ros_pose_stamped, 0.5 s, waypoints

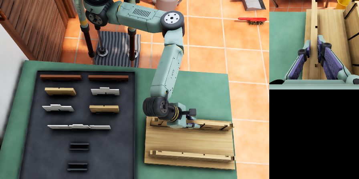R 717 430 95, -1 69 -73, 100 1 -1, 15. Base. Camera 977 191 1048, -38 -1 -93, -7 100 2
pose: {position: {x: 0.7168, y: 0.4296, z: 0.0955}, orientation: {x: -0.656, y: -0.659, z: -0.258, w: 0.263}}
gripper: {position: 0.0146}
base: {forward: 0.0000, left: 0.0000, turn_left: 0.000}

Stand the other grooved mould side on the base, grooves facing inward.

pose: {position: {x: 0.7162, y: 0.4295, z: 0.0847}, orientation: {x: -0.652, y: -0.655, z: -0.267, w: 0.274}}
gripper: {position: 0.0000}
base: {forward: -0.0001, left: 0.0000, turn_left: 0.000}
